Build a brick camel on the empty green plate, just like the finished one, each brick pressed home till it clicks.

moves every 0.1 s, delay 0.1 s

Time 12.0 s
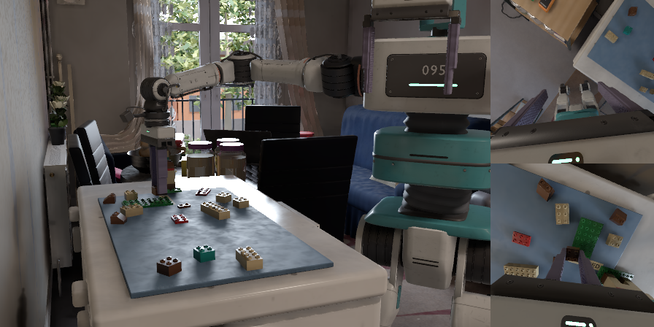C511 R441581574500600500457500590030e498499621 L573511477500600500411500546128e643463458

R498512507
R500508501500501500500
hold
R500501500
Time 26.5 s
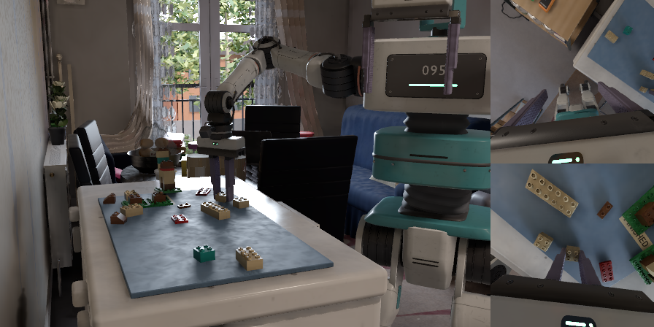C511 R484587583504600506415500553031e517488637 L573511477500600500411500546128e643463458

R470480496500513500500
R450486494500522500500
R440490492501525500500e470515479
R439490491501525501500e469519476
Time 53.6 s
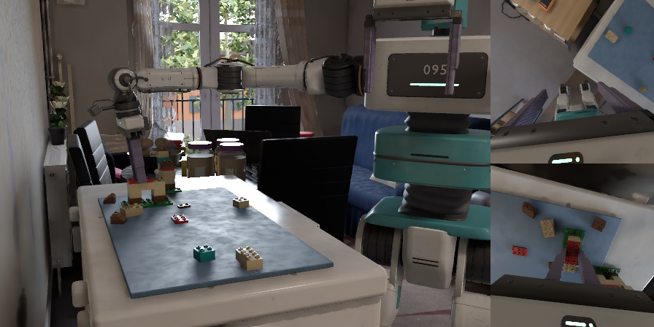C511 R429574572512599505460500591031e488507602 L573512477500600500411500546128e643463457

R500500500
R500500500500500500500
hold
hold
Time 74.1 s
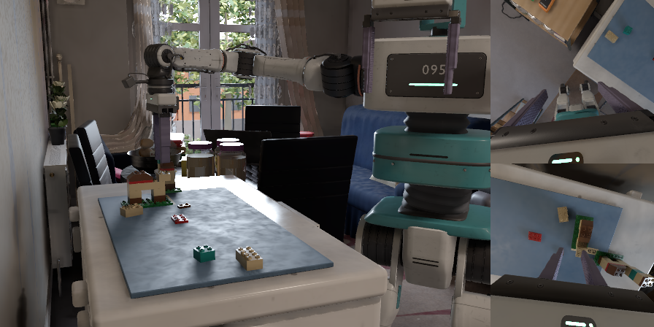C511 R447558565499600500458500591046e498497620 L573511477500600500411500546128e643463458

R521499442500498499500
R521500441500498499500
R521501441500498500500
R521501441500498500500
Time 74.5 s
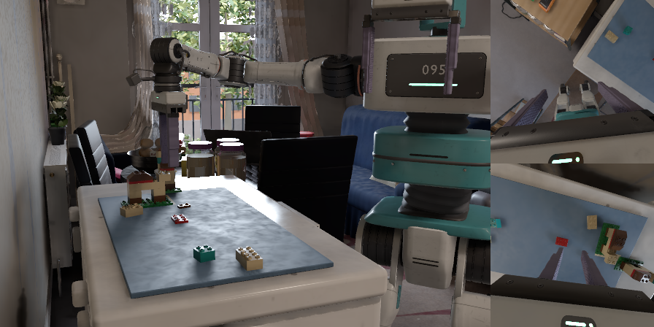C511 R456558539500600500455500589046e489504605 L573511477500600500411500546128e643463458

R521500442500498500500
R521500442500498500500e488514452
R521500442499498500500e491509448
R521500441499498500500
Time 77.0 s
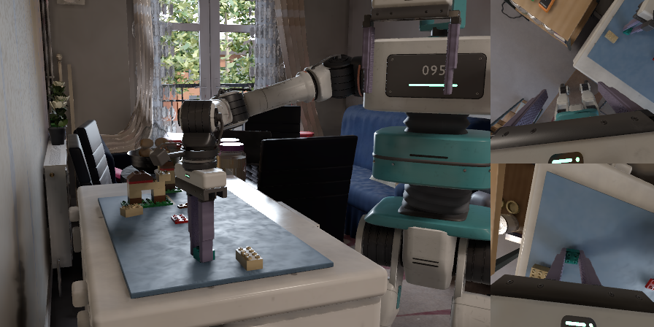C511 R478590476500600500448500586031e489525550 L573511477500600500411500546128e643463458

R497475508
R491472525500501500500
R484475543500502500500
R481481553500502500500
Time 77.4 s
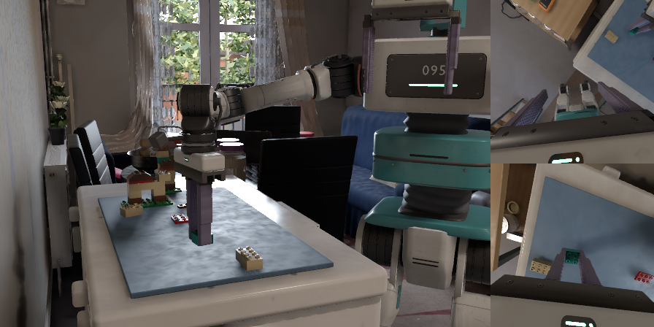C511 R476580483500600500449500586031e485520560 L573511476500600500411500546128e643464458

R480486556500502499500
R480489557501502499500
R480490557501502499500
R480490557501502500500
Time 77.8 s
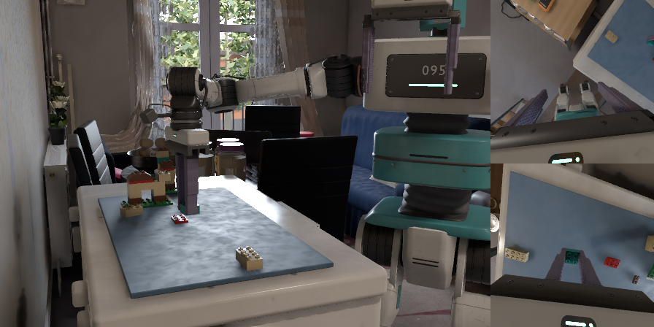C511 R467573508500600499452500588031e483515584 L573511477500600500411500546128e643464458

R479489557500502500500
R480490557
R480490556501502499500
R479490556501502500500
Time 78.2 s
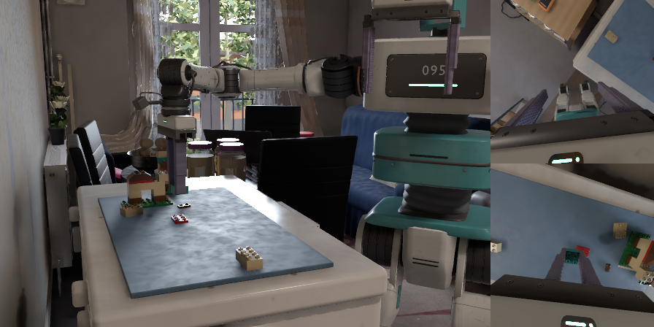C511 R458569533500600499454501589031e488505605 L573511477500600500411500546128e643464458

R479490557501502500500
R480490557500502500500
R480490556500502500500
R481491553501502500500e517488522
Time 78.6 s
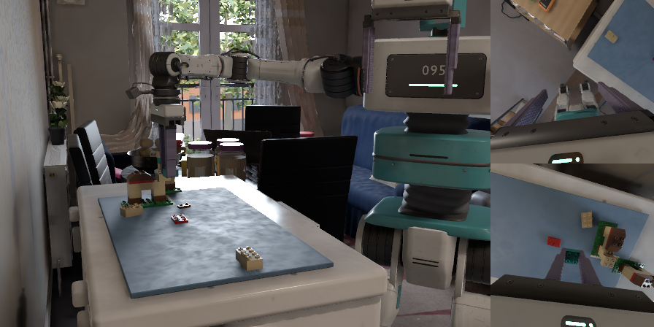C511 R449564558500600499457501590031e497496619 L573511477500600500411500546128e643464458

R482494549501502500500e514493517
R487503535
R492512521
R497512509
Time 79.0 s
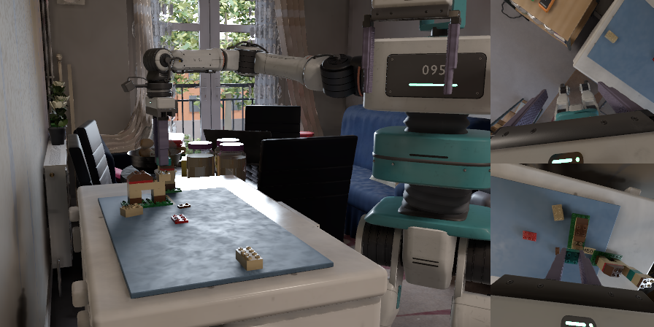C511 R443564577500600500459500591031e501494624 L573511477500600500411500546128e643463458

R499508502
hold
hold
hold
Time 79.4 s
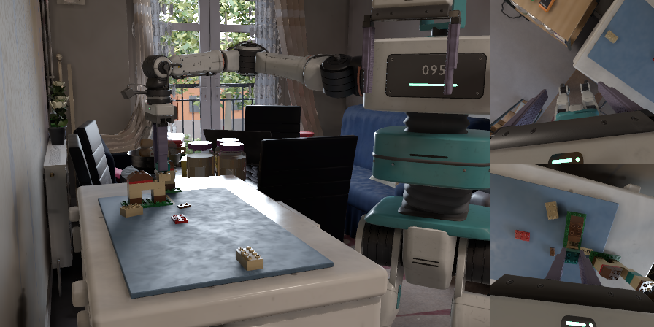C511 R442567578500600500459500591031e501494624 L573511477500600500411500546128e643463458

R500501499
R501502499
R501502500
R500502500
R500502500
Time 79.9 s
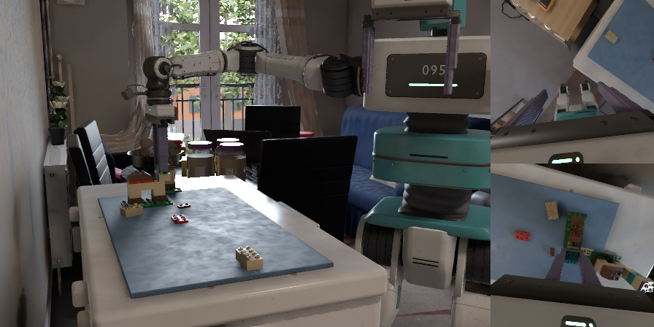C511 R442567578500600500459500591031e501494624 L573511477500600500411500546128e643463458

R500503500
R500504500
R500506500
R500508500500500500500
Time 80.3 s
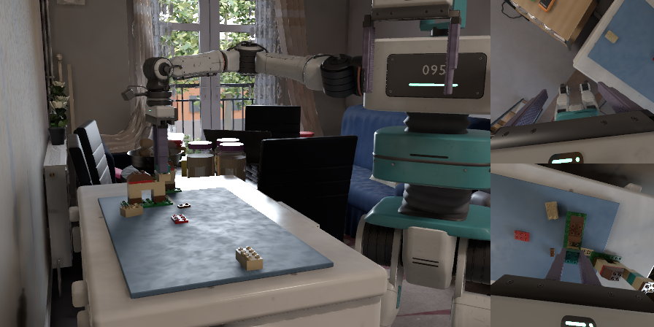C511 R442568578500600500459500591031e501494624 L573511477500600500411500546128e643463458

R500510500
R500509500
hold
hold
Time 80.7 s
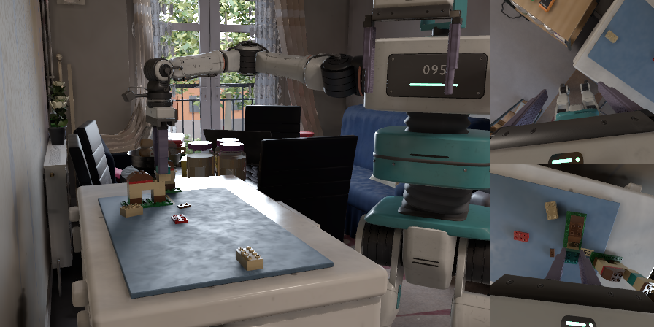C511 R442569578500600500459500591031e501493624 L573511477500600500411500546128e643463458

R500504500
R500501500500500499515
R500500500
hold
hold
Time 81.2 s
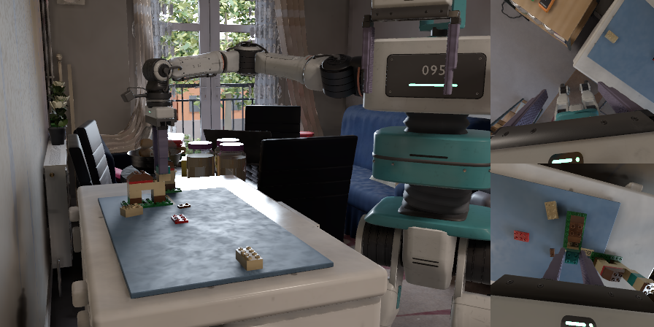C511 R442569578501600500459500591046e501494624 L573511477500600500411500546128e643463458

R500497500
R499485499
R498471496500499501500
R491464484500495501500
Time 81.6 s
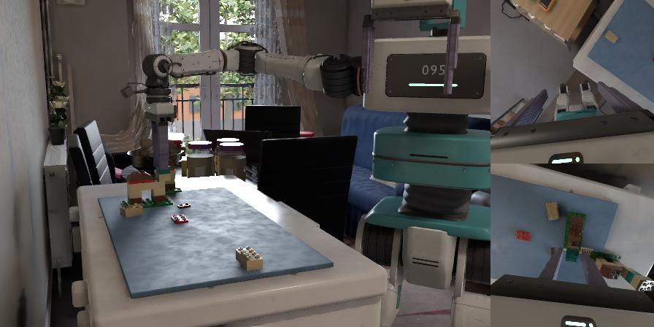C511 R442562577500600500459500591046e501493624 L573511477500600500411500546128e643463458

R482466469500491500500
R474481455500488499500
R471498448500486499500
R474519452501488500500
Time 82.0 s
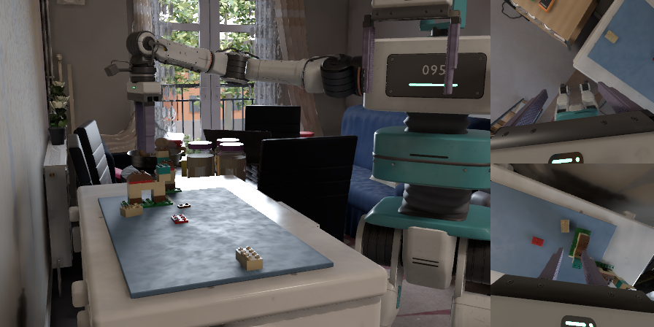C511 R432553560501600499444501583046e489504605 L573511477500600500411500546128e643463458

R480537462501491501500
R487550477500494501500
R493555490500497501500
R497547497
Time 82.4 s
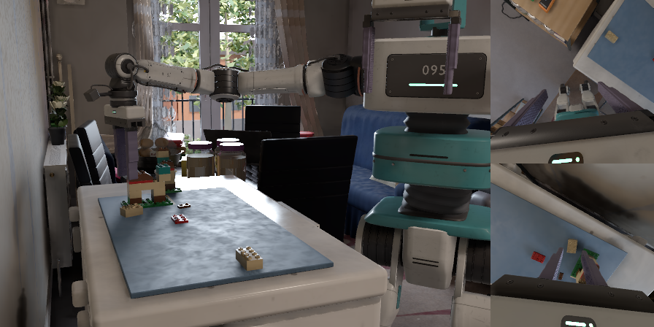C511 R426572549501600500436500577046e485512594 L573511477500600500411500546128e643463458

R499534498
R499517499
hold
hold
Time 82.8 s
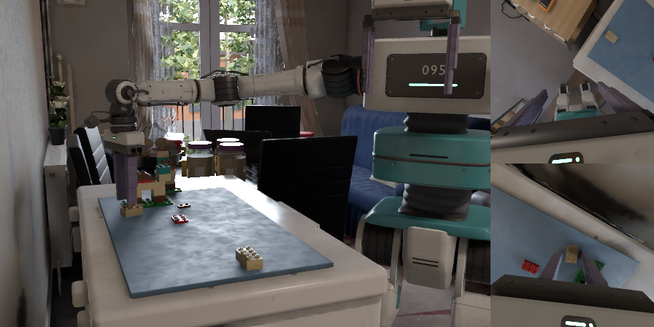C511 R425581548500600500436500577046e485514594 L573511477500600500411500546128e643463458

R500500500
R500502500
R500510500e500497501
R500517501
R500517501
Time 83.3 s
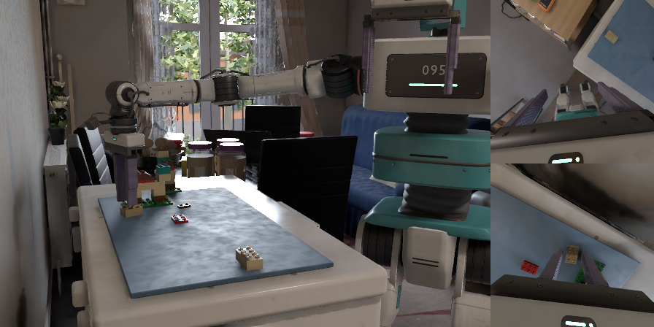C511 R426584548500600500436500577046e485514594 L573512477500600500411500546128e643464458

R500515500500499500476
R500509500
hold
hold
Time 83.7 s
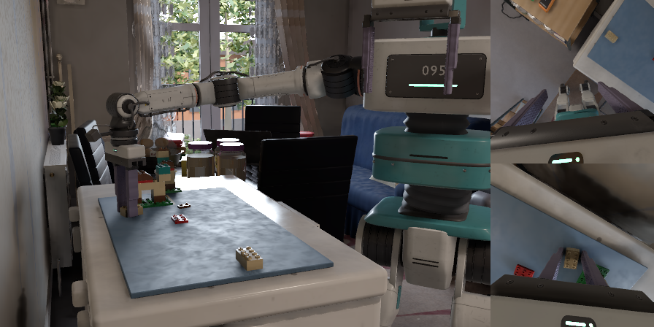C511 R426590549500600500436500577046e485515593 L573511477500600500411500546128e643464458

hold
hold
R500498500
R500487500
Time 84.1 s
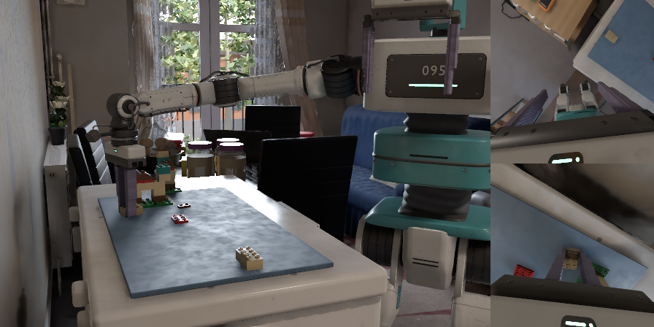C511 R426590549500600500436500577031e485515594 L573511477500600500411500546128e643464458

R500472500
R501457502500501500500
R503447505500502500500
R507445512500503499500
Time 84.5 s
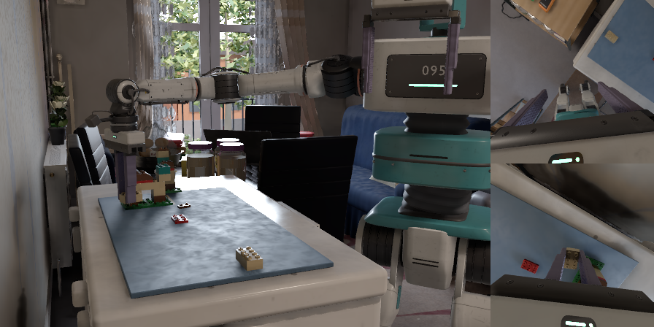C511 R426575549499600500436500577031e485511596 L573511477500600500411500546128e643464458

R513451521500506499500
R520469535500510500500
R526487547500512499500
R529496549500513499500
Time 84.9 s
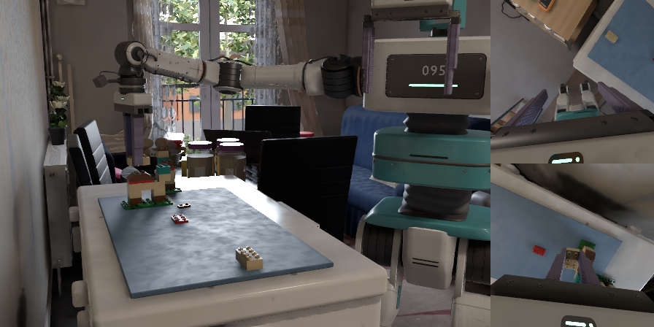C511 R433558561499600500446499584031e492501611 L573512477500600500411500546128e643464458

R527500544500512499500
R518507530500508499500
R509514517500504499500
R503513507
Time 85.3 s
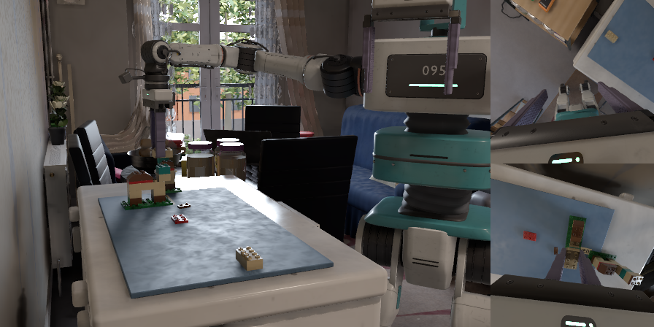C511 R442559577499600500458500591031e502491624 L573511477500600500411500546128e643464458

R501508502
hold
hold
hold
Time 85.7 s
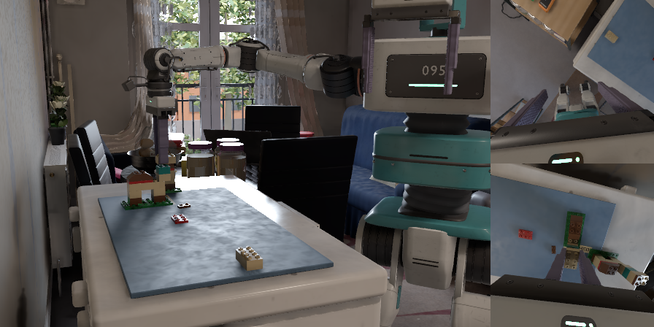C511 R443562578500600500459500591031e502491624 L573511477500600500411500546128e643464458

R500501499
R500502499
R500503500
R500502500
R500502500
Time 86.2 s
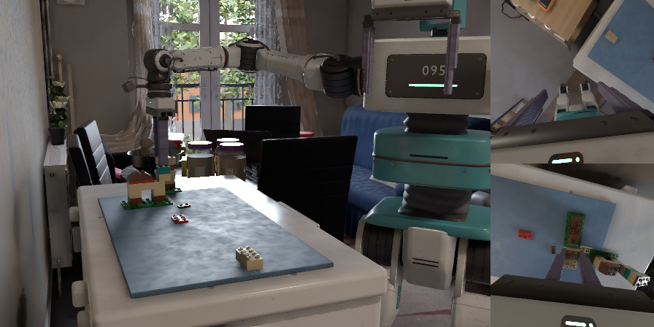C511 R443563578500600500459500591031e502491624 L573511477500600500411500546128e643464458

R500503500
R500504500
R500506500
R500508500
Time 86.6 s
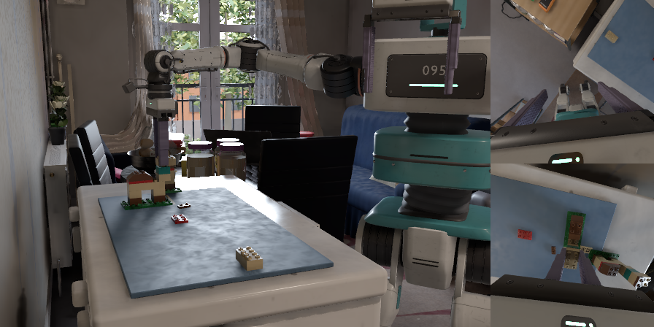C511 R443563578500600500459500591031e502491624 L573511477500600500411500546128e643463458

R500510500
hold
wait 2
R500504500
R500501500500499499515
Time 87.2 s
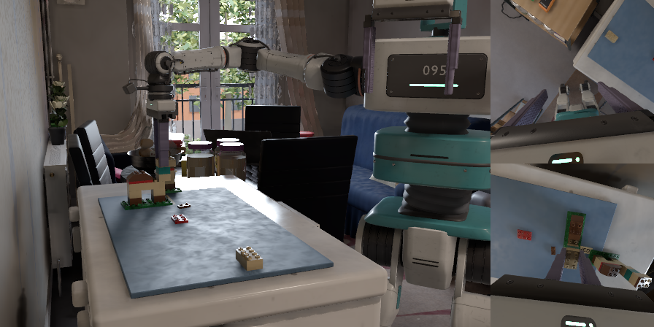C511 R443564578499600500459500591031e502491624 L573512477500600500411500546128e643464458

R500500500
hold
hold
R500498500
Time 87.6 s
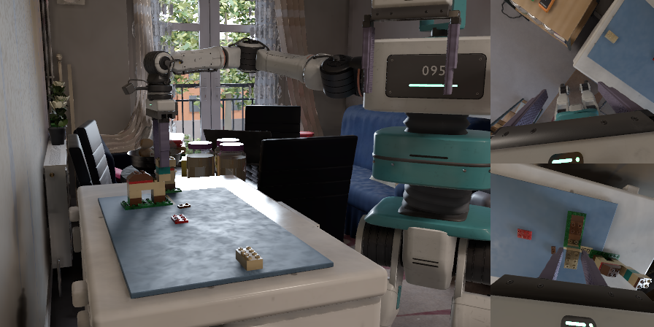C511 R443564578500600500458500591046e502491624 L573511477500600500411500546128e643464458

R500487499500502500500
R501475499500505500500
R506471496500517500500
R511475492500530500500e502498502
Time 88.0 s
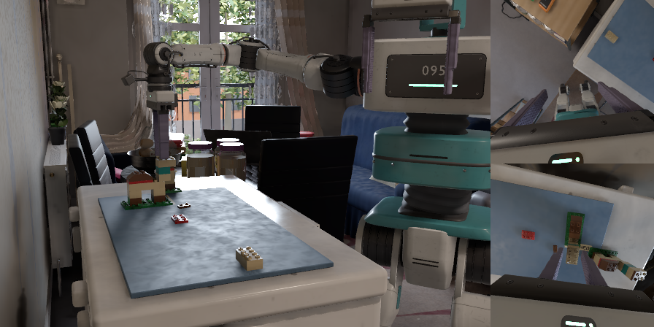C511 R444555577500600500470500595046e502490624 L573511477500600500411500546128e643464458

R514486491500537500500e503498503
R514495490500540500500e503498503
R515500490500542499500
R515501489500542499500
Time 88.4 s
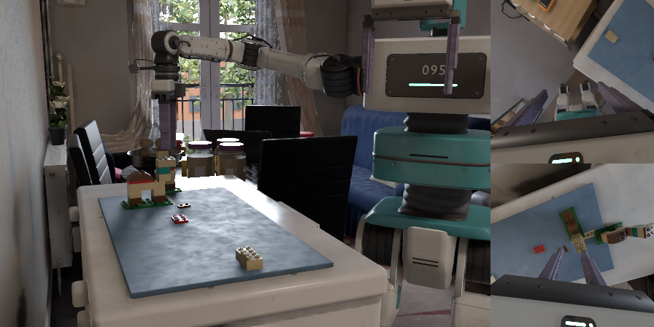C511 R450551573500600500528500596046e504489626 L573511477500600500411500546128e643463458

R515502489500542500500
R514507489500541500500
R513525491500535500500
R511543493500528500500e499501499
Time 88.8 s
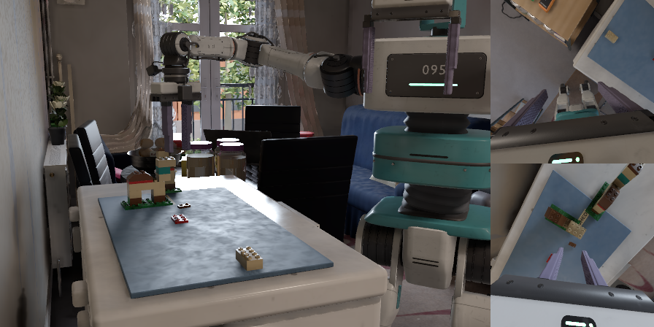C511 R456557568499600500577500564046e505487626 L573511477500600500411500546128e643463457

R507552496500517499500e496507498
R503551497499507500500
R501541499499502500500
R501529500500501500500
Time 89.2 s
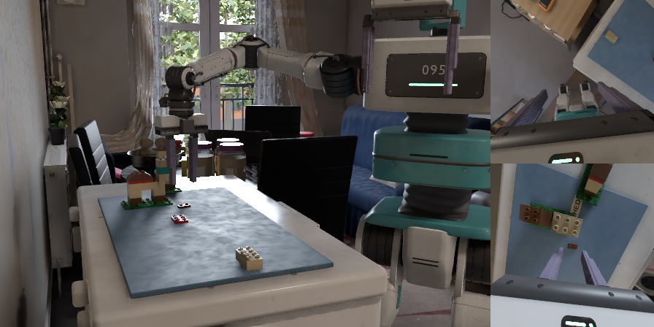C511 R458578567500600500586500550046e502489624 L573511477500600500411500546128e643463458

R500515500
hold
R500500500
hold
R500501500
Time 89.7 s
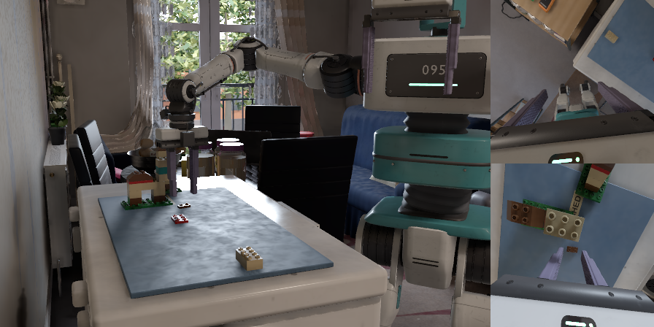C511 R459582567500600500587500550046e502490623 L573511477500600500411500546128e643463458

R500510500500499500500
R501519499
R500520499500499500500
R500516500500499500476
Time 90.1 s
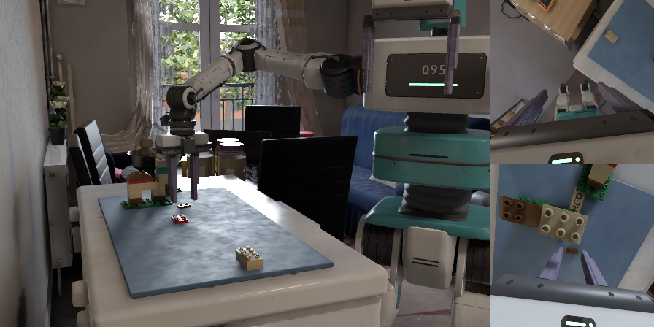C511 R459588567500600500586500551046e500491622 L573511477500600500411500546128e643463458

R500509500
hold
hold
R500498500
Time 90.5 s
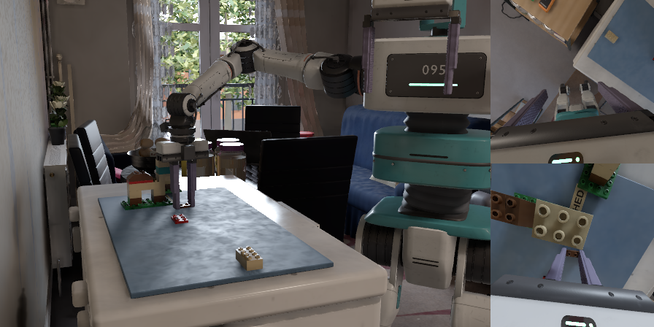C511 R459590567500600500586500551031e500492621 L573511477500600500411500546128e643463458

R500486500
R500472500
R499457501500498500500
R498446502500495500500e510495510
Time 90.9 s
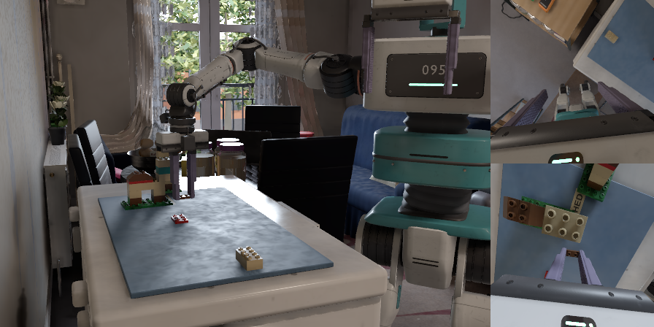C511 R458579567500600500585500552031e502489624 L573511477500600500411500546128e643463457

R496441503500490500500
R494444504500483499500
R490459507501472499500
R486477509501463500500
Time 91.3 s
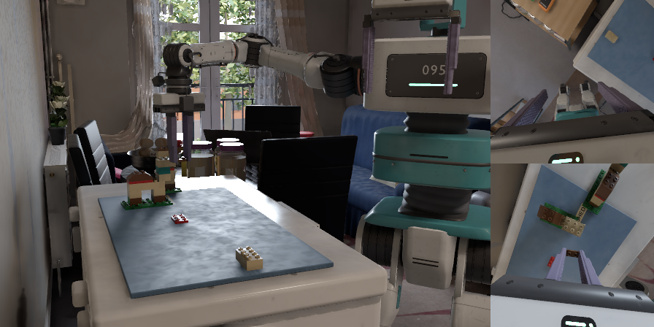C511 R456556569500600500568500573031e505488626 L573511477500600500411500546128e643463458

R483491510500459500500
R483497510500459500500
R484499510500459500500e496508498
R484499510500459500500
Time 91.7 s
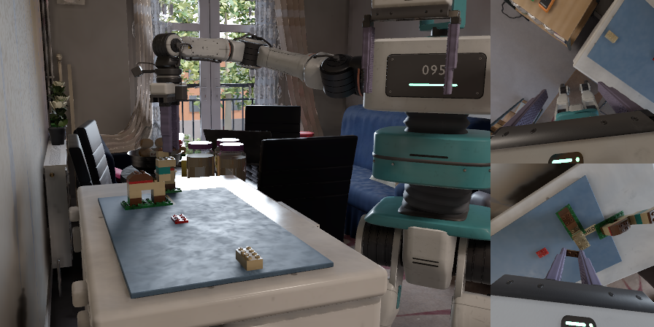C511 R449553573501600500513500599031e503490625 L573511477500600500411500546128e643463458

R484500510500461501500
R486501509500464501500
R490507507500475500500
R493513504501486500500
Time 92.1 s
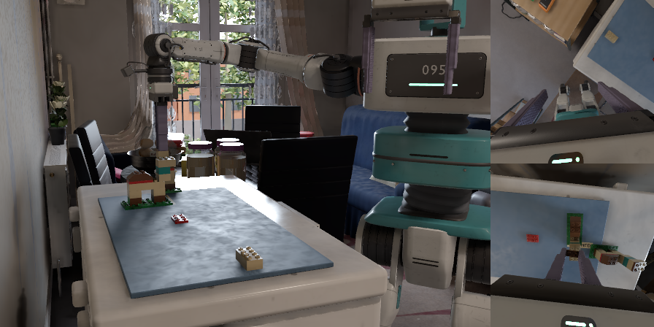C511 R443554577501600500463501593031e501491624 L573511477500600500411500546128e643463457

R496512502
R499507501
R500503500
R500501500499500500500
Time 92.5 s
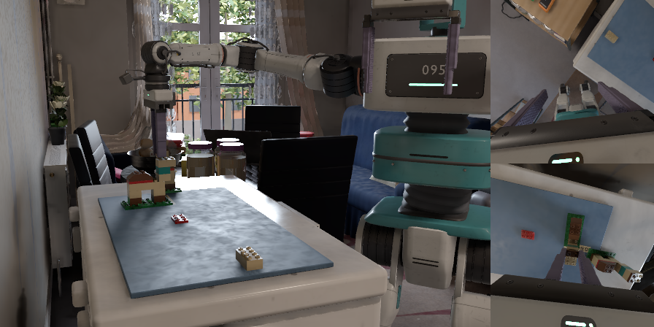C511 R442558578500600500459500591031e501492623 L573511477500600500411500546128e643463457

hold
hold
hold
R500501500
R500502500
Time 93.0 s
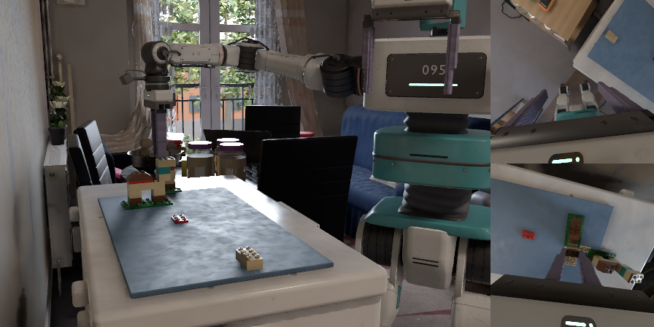C511 R442558578500600500459500591031e501491623 L573511477500600500411500546128e643463458

R501503500
R501503500
R500502500
R500503500
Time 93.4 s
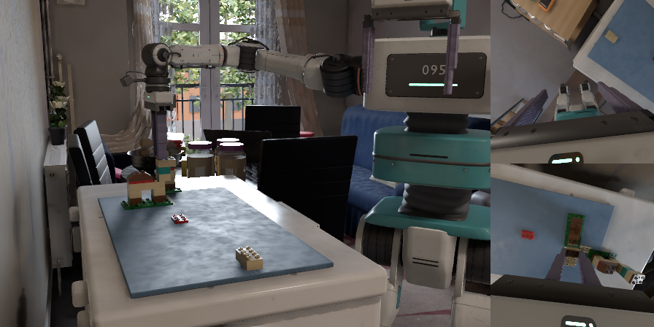C511 R442559578500600500459500591031e501491624 L573511477500600500411500546128e643463458

R500504500
R500505500
R500506500
hold
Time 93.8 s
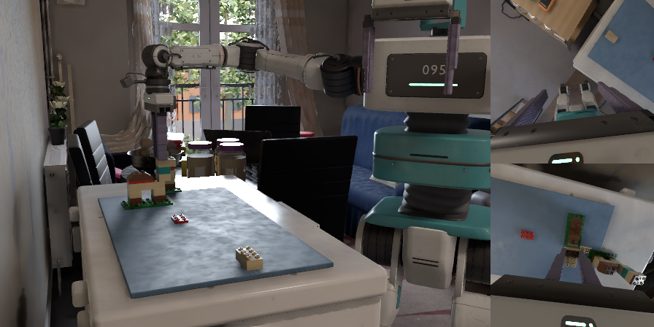C511 R442560578500600500459500591031e501491624 L573511477500600500411500546128e643463457

R500505500
hold
hold
R500502500
R500500500500500500515
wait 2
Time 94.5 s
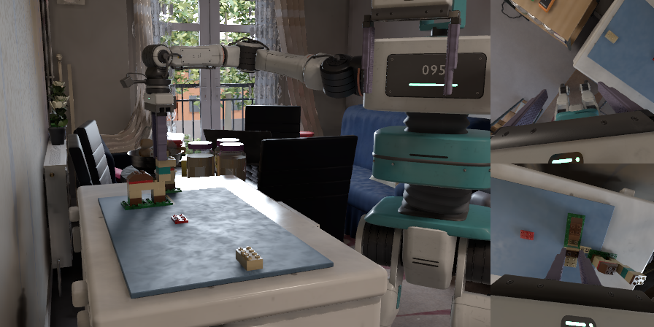C511 R442560578500600500459500591031e502491624 L573511477500600500411500546128e643463457

hold
hold
hold
R500497500
R501485500
